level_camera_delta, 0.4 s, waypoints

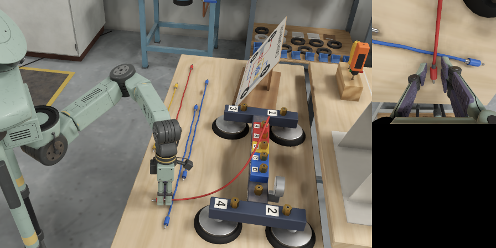R -57 999 875, -4 99 -15, 7 -14 -99, 28. Base. Camera 1023, 1 62 78, 100 -1 0

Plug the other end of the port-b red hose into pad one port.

R500501500500500500473 B500500500
